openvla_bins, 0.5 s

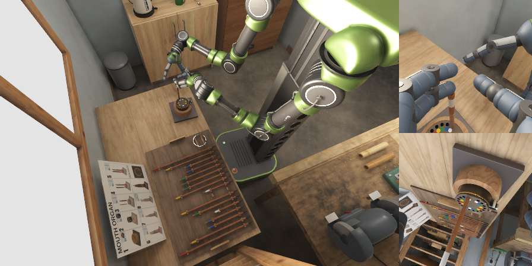R -152 -347 1263, 2 93 35, 82 -21 53, 126, tips 0 -75 146, 12 74 147, -12 74 147. L -121 -306 1137, -80 -19 57, 47 -79 40, 18, tips 0 18 145, 12 -17 146, -12 -18 147. Base. Camera 1911, 0 -45 -90

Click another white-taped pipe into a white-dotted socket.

129 128 128 128 128 128 255 128 128 128 128 128 128 128 128 128 129 128 127 128 128 128 36 128 128 128 128 128 128 128 130 127 128 128 128
